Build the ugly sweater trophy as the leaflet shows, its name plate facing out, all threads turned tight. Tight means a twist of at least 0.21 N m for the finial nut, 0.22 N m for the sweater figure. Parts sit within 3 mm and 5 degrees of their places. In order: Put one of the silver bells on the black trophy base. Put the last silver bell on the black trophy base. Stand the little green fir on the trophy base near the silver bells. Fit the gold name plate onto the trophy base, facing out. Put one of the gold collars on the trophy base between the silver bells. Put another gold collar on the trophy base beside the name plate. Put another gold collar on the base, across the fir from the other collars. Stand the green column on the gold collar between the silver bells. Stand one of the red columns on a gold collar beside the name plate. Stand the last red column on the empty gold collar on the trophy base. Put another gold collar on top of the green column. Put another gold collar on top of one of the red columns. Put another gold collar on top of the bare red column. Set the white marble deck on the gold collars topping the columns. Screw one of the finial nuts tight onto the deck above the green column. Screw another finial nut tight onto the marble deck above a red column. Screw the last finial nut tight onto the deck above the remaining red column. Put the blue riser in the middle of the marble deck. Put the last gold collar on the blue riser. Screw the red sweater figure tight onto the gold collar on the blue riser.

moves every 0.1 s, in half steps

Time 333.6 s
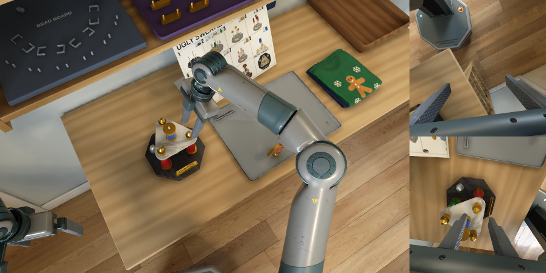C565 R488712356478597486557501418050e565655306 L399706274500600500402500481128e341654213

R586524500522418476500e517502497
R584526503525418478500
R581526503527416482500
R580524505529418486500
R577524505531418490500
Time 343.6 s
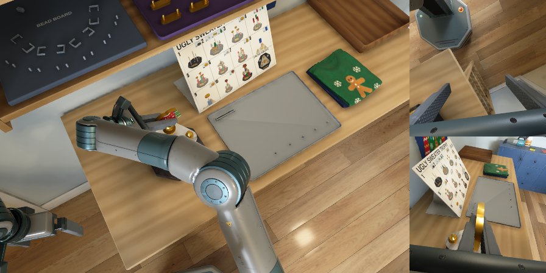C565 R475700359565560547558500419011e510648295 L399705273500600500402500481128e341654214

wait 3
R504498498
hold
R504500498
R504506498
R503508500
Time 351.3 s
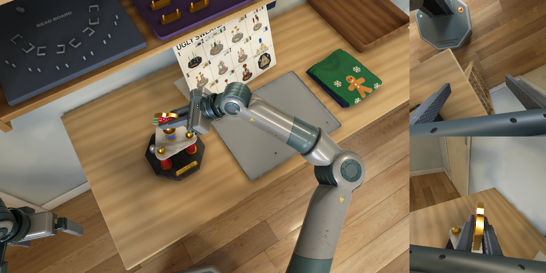C565 R466702357421560508510500599016e590688312 L399705274500600500402500481128e341654213

R504498508500554500500
R506496509502564501500
R506496509502568501500
R507498507500570500500
R509498509499572502500
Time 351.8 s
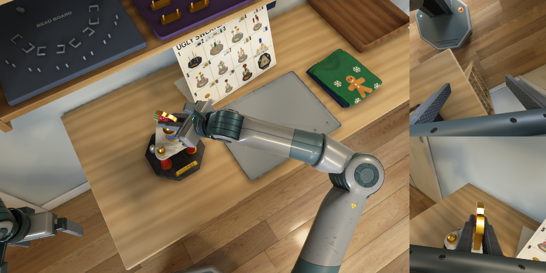C565 R467702359430560538548500588016e593674306 L399705273500600500402500481128e341654213

R509498509499572502500
R510496507502574501500
R510496507502574501500e413434502
R513496506502574501500e398436502
R514496505500574500500e390440500
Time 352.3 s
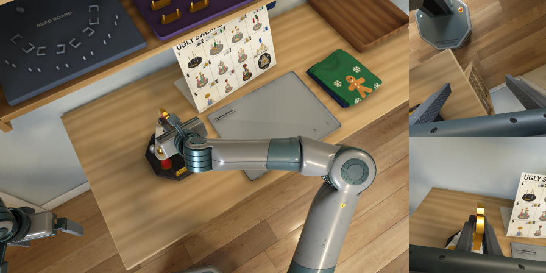C565 R468702361459560568586500552016e579659305 L399705274500600500402500481128e341654214

R515496503500574500500e378448500
R514498500500574500500e372454498
R514498500500574500500e369462495
R514498498500574500500
R515498496500574500500
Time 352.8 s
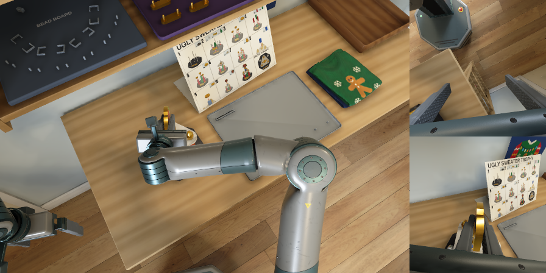C565 R471702362504560580600500495016e553649304 L399705273500600500402500481128e341654214

R515498493500574500500
R515500493500574500500e371490482
R514502490498574499500e366478461
R512500489498572499500e362472446
R512498489500572500500e365490451
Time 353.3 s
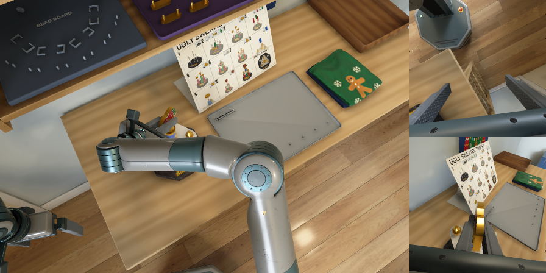C565 R474702361541560568586500449016e526645298 L399705274500600500402500481128e341654214

R511496488502572501500e376520471
R510496490502566501500
R507498490500554500500
R506498492500538500500
hold
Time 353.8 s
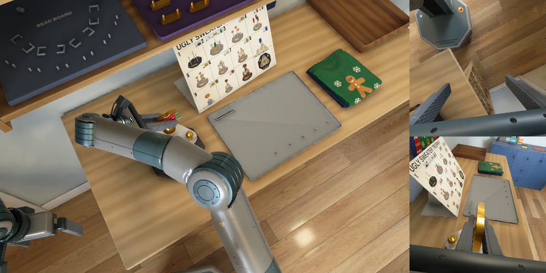C565 R475702359569560540550500414016e505651295 L399705274500600500402500481128e341654214

hold
hold
hold
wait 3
R504500498
R506500499
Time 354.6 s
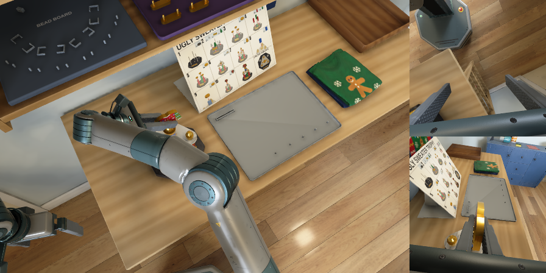C565 R475702359570560538548500412016e504652295 L399705273500600500402500481128e341654214

hold
hold
hold
hold
R501498498500500500540
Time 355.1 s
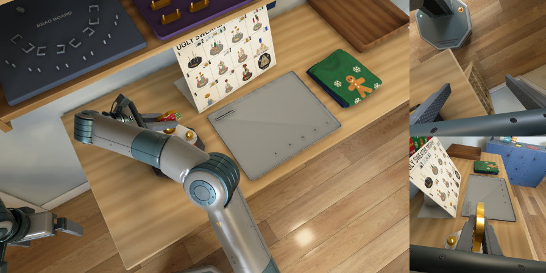C565 R476702359570560538548500412022e504652295 L399705273500600500402500481128e341654214

R501498498500500500540
R502498497500500500540
R504498498500500500540
R504498498500500500540
R504498498500500500511
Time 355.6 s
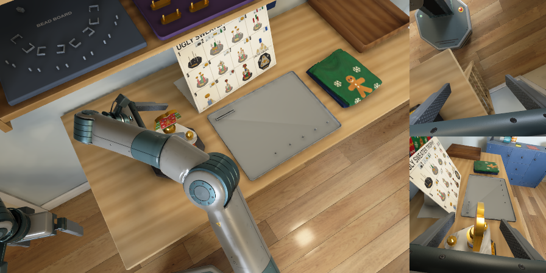C565 R476702359570560538548500412105e504652295 L399705273500600500402500481128e341654214

hold
hold
R501498498502492501500
R500498503502476501500
R498498506502454501500
R497498508500432500500
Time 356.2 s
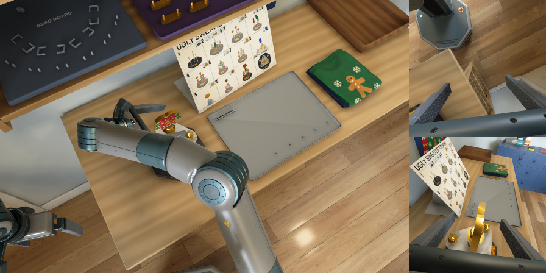C565 R475702360566560546558500418106e509649295 L399706274500600500402500481128e341654214

R493496507500414500500
R488496506499406502500
R487498505499404502500
R484500501497404500500
R484500501498404499500e664502513
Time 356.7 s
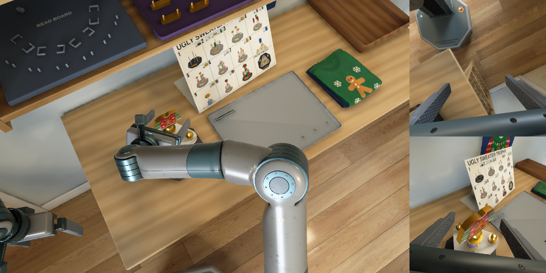C565 R473702362523560577596500472106e538639295 L399705273500600500402500481128e341654214

R484498498499404502500e669520514
R485498494499404502500e672540516
R486498492499404502500e669558517
R489498492500406500500e656570515
R489498492500410500500e634568509
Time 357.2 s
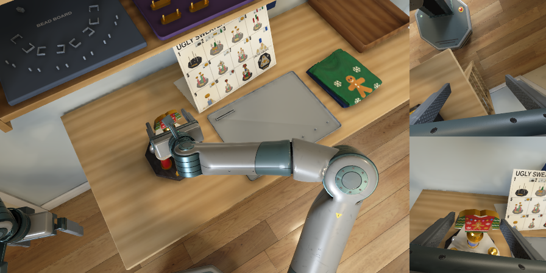C565 R469702361463560570588499547106e573646297 L399705274500600500402500481128e341654214

R491498491499416502500e605562503
R491498491499424502500e581560506
R493496493500432503500e563572518
R493496493500436503500e548602539
R494496491500436503500e534632556
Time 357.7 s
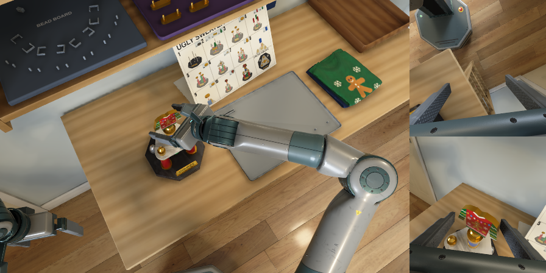C565 R467702359432561541552500586106e591661300 L399705273500600500402500481128e341654213

R497498490500432503500e515650565
R499498487500432503500e496644561
R500498486502438501500e476612552
R500498486502448501500e472576536
R500498490502468501500
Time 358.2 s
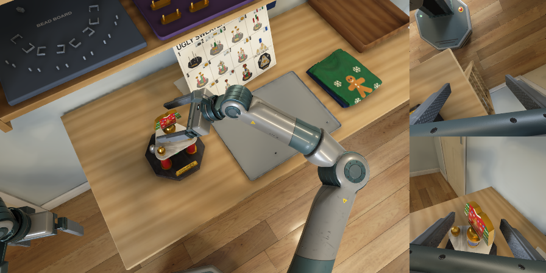C565 R466702357421560508510500599106e591687311 L399705274500600500402500481128e341654213

hold
hold
R501498498
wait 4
R500498497
hold
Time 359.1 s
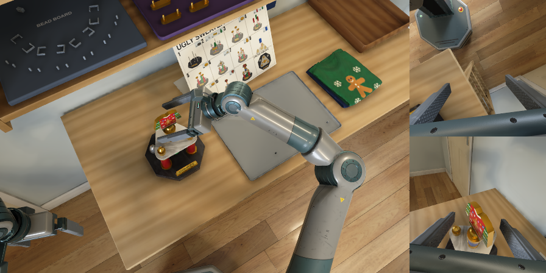C565 R466702357420560505507500600106e590688312 L399705273500600500402500481128e341654213

hold
hold
R501498498500500500460
R501498498500500500460
R501498498500500500460
R501498498500500500460
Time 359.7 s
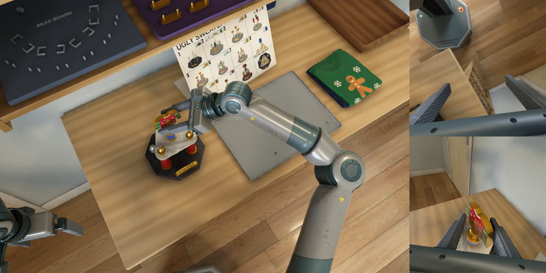C565 R466702357420560505507500600054e590688312 L399705274500600500402500481128e341654213

R500498497500500500462
hold
R501498498500502500500
R502498501500514500500
R502498504500528500500
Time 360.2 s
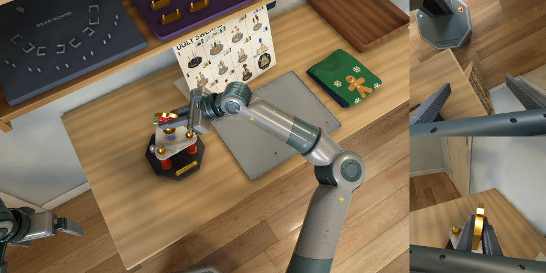C565 R466702357420560507509500600016e590688312 L399705274500600500402500481128e341654213

R504498505500548500500
R504496508500560500500
R506496509502568501500
R506498509500570500500
R507498507500570500500
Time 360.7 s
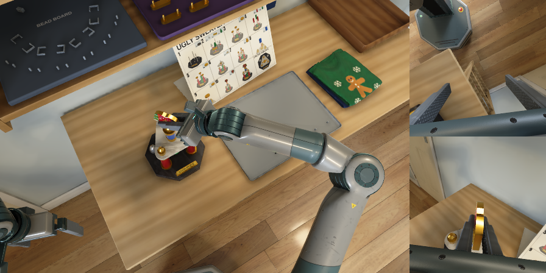C565 R467702359430560539549500587016e593674306 L399705273500600500402500481128e341654213

R509498509500572500500
R510496507502572501500
R511496508502574501500e420436500
R513496506500574503500e404436501
R513496506500574500500
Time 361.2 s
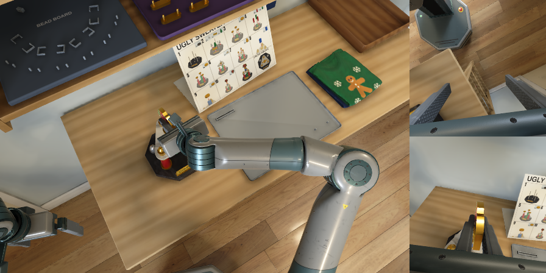C565 R468702361459560569586500551016e580659304 L399705273500600500402500481128e341654214

R514496505500574500500
R513498502500574500500
R514498500500574500500e371460495
R516498499500574500500e369468491
R515498496500574500500e369476491
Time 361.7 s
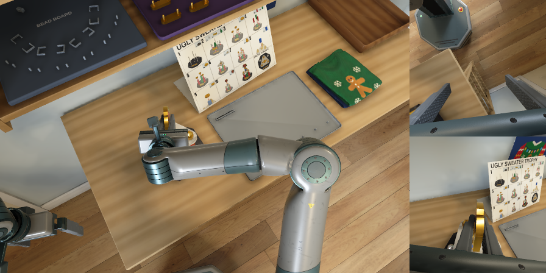C565 R471702362500560580600500499016e555649303 L399706274500600500402500481128e341654214

R515498493500574500500e371490492
R515500493500574500500e372494488
R513500492500572500500e369486471
R512500489500572500500e364480458
R512498489500572500500e363486452
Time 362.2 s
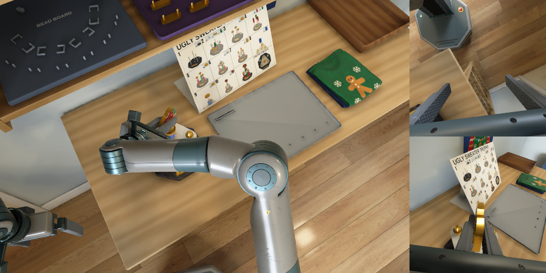C565 R474702361542560568585500448016e528645299 L399705274500600500402500481128e341654214

R511498488500574500500e369508464
R510496490500570500500e383534481
R507498490500560500500
R506500492500544500500
R506500492502526501500
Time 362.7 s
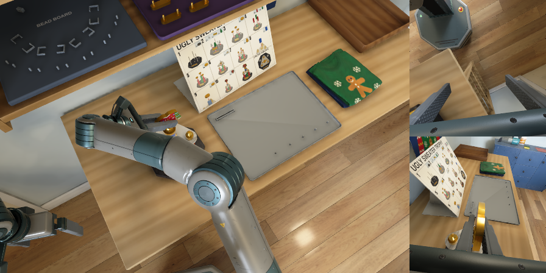C565 R475702359568560541552500414016e505650294 L399706274500600500402500481128e341654214

hold
hold
hold
hold
R501498498500500500540
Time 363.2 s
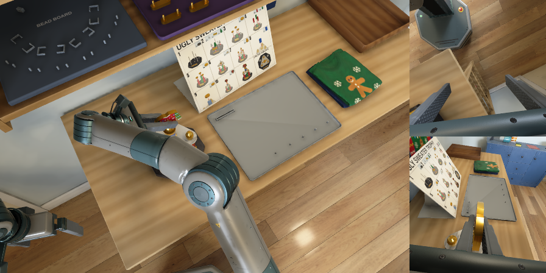C565 R475702359570560538547500412016e504652294 L399705273500600500402500481128e341654214

R501498498500500500540
R503498500500500500540
R503498500500500500540
R504498498500500500532
hold
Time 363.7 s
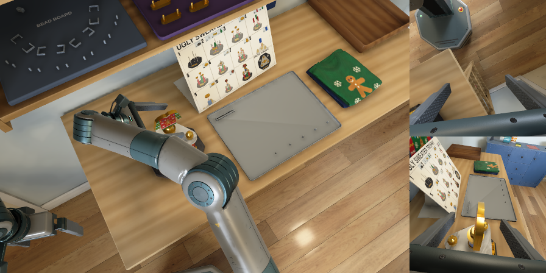C565 R475702359570560538547500412106e504652294 L399705273500600500402500481128e341654214

R501498498500496500500
R502498501500482500500
R499498504500464500500
R497498508500440500500
R494498508500420500500
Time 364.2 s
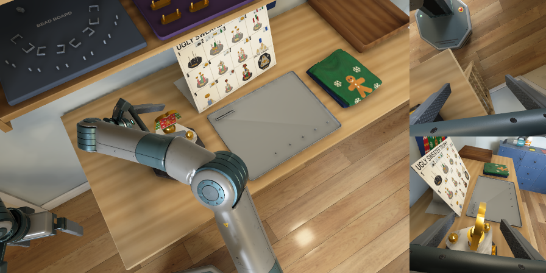C565 R475702360565560547558500419106e510647294 L399706274500600500402500481128e341654214

R490498507499408502500
R489498505499404502500
R486498502499404502500
R484498501499404502500e661492511
R484500498499404502500e666512514
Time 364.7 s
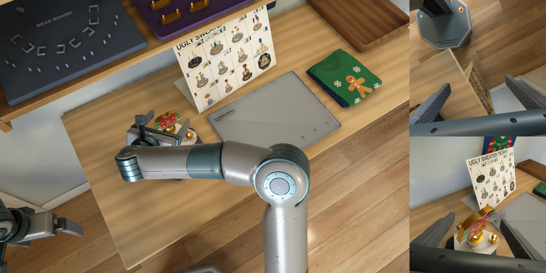C565 R472702362516560579598500480106e542638294 L399705273500600500402500481128e341654214

R485498497499404502500e671532515
R485498494500404500500e671552518
R487498494500404500500e662566517
R489498492500408500500e643572515
R491500491499414502500e619564505
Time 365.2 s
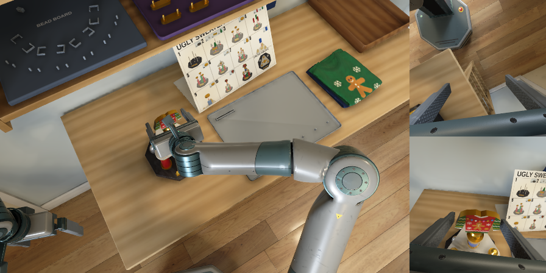C565 R468702361462560570587499548106e576647297 L399705273500600500402500481128e341654213

R493498490499422502500e590558505
R493496493499430502500
R493494493500434503500e556590532
R494496491500436503500e545624551
R495498489500434503500e525650564
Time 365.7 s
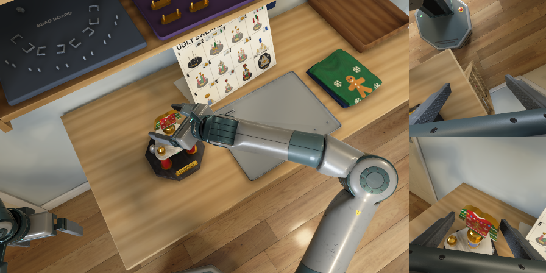C565 R466702359432561541551500586106e592663301 L399705273500600500402500481128e341654213

R498498489502432501500e502654567
R499498487502434501500e484628557
R500498486502442501500e470592545
R499498487500460503500e472552529
R499498492500478503500
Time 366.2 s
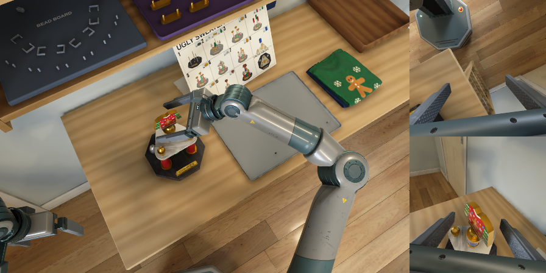C565 R466702357421560508510500599106e590687312 L399705274500600500402500481128e341654213

hold
hold
hold
R501498498501500498460
R501498498501500498460
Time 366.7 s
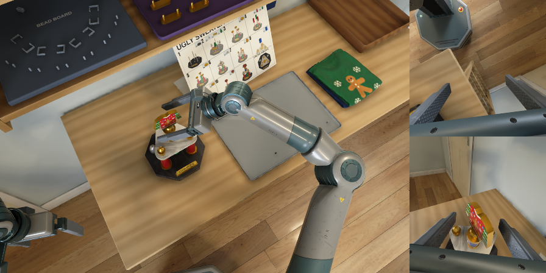C565 R466702357420560505506500600085e590688312 L399705273500600500402500481128e341654213

R501498498500500500460
R501498498500500500460
R501498496500500500471
hold
R501498498500502500500
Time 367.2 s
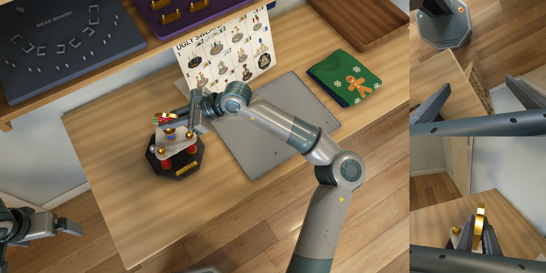C565 R466702357420560505506500600016e590688312 L399705273500600500402500481128e341654213

R502500501500510500500
R502498504500522500500
R504498505500540500500
R504496508500556500500
R504498508500566500500
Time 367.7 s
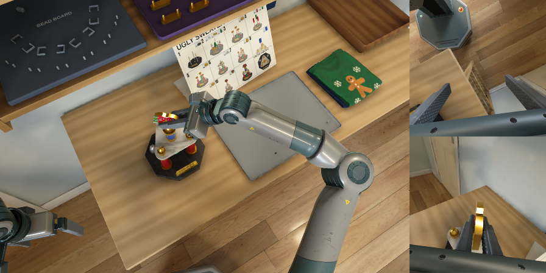C565 R466702358422560517521500598016e593682309 L399705274500600500402500481128e341654213

R506498509500570500500
R507498507500570500500
R509498509500572500500
R509496509502572501500
R510496507502574501500
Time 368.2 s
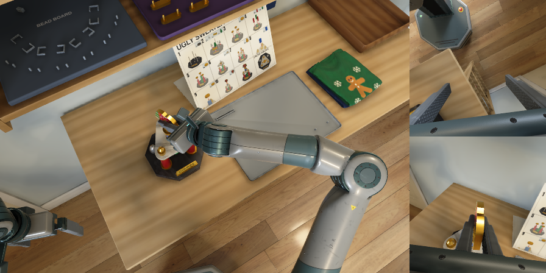C565 R467703360441561553566500575016e588665304 L399705273500600500402500481128e341654214

R511494508502574501500e410436500
R513496506502574501500e397438501
R514496505500574500500e386440498
R513496502500574500500e379448498
R514498500500574500500e373456496
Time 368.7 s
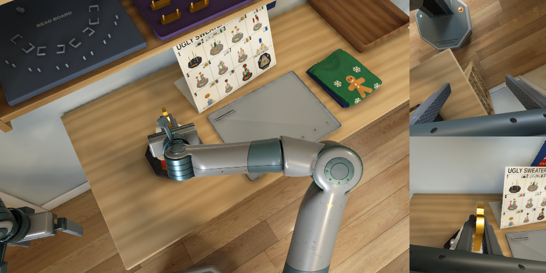C565 R470702362480560577597500525016e567652303 L399705273500600500402500481128e341654214

R516498499500574500500e370466494
R515498496500574500500e370476494
R515498496500574500500e370486494
R513498495500574500500e373496493
R515500493500572500500e370490479
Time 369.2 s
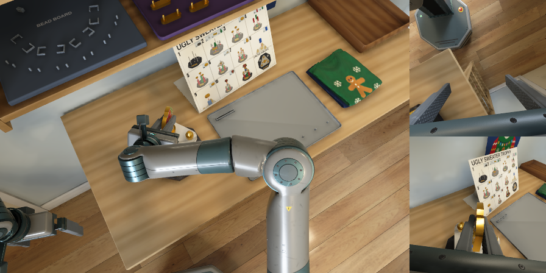C565 R473702362523560577596500471016e541647302 L399705273500600500402500481128e341654214

R513500492500572500500e368490468
R512500489500572500500e367492460
R512498489500574500500e373514472
R511498488500572500500
R508498489500564500500
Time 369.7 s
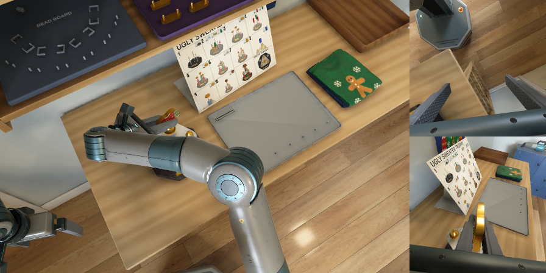C565 R475702360559560554567500426016e514647296 L399705273500600500402500481128e341654214

R507498490500552500500
R506498492501534498500
hold
hold
hold
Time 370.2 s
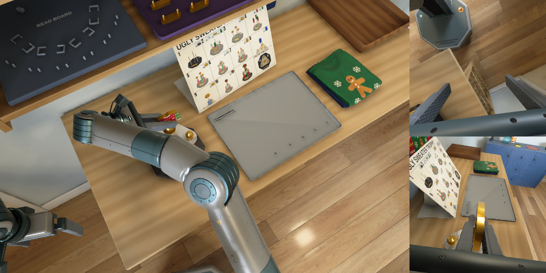C565 R475702359571560538547500412016e504653296 L399705273500600500402500481128e341654214

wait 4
R504498498
R506498499
hold
hold
hold
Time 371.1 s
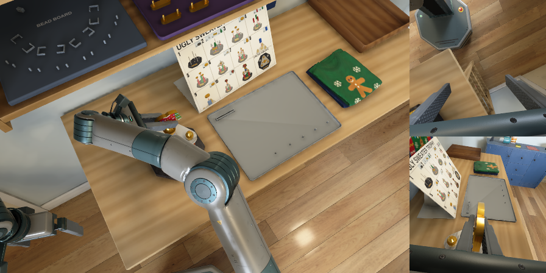C565 R476702359571560538548500412016e504653296 L399705273500600500402500481128e341654214

R502498497502500501540
R502498497502500501540
R502498497500500500540
R504498498499500502540
R503500500499500502540
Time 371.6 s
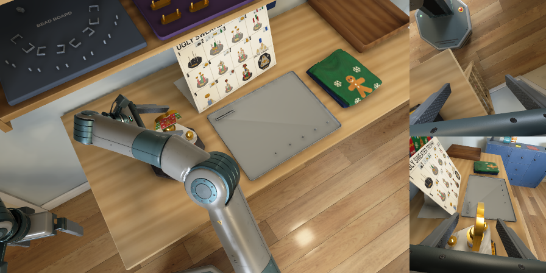C565 R476702359570560538548500412098e505653296 L399705273500600500402500481128e341654214

R503500500500500500518
hold
hold
hold
R503498500500488500500
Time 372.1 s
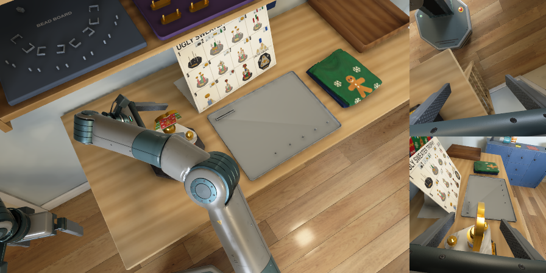C565 R476702359571560538548500412106e505653296 L399705273500600500402500481128e341654214

R502498501500472500500
R499496504500450500500
R495496507499428502500
R491498509499412502500
R488498506499406502500
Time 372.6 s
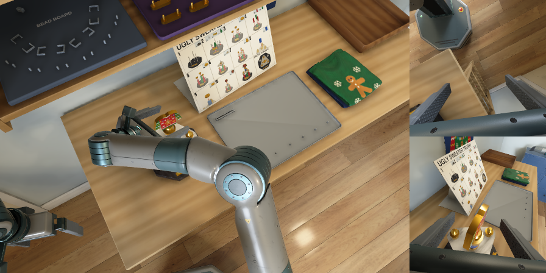C565 R474702361547559565582500442106e520644295 L399705273500600500402500481128e341654214

R485498504499404502500
R484498501499404502500
R486500500499404502500e667508513
R485498497499404502500e672526513
R485498494499404502500e671544515
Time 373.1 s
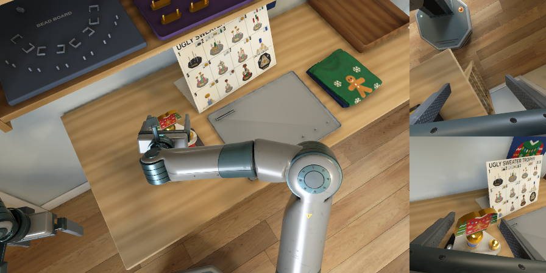C565 R471702362492560580600500510106e554642297 L399705273500600500402500481128e341654214

R485498494499402502500e666562514
R487500494500406500500e650572513
R489500492500412500500e627566504
R491498491499418502500e599560502
R493496490499426502500e577560505
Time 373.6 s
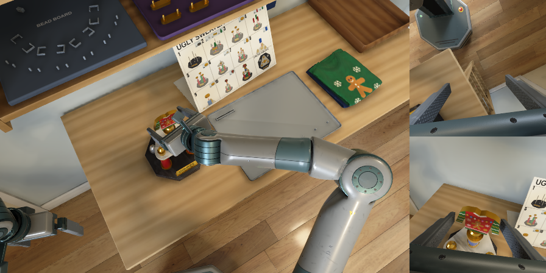C565 R468703360449561561576499565106e584654299 L399705274500600500402500481128e341654213

R494494491500432503500e562578519
R494496491500434503500e544610541
R494496491500434503500e528640557
R495498489500430503500e507652563
R499498487502432501500e487634557
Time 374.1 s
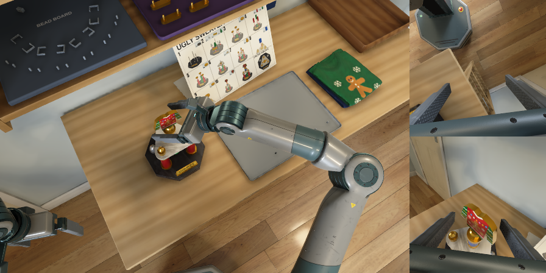C565 R466702358424561525531501595106e593676306 L399705274500600500402500481128e341654213

R501498488502440501500
R501498488502454501500
hold
R499498494502488501500
hold
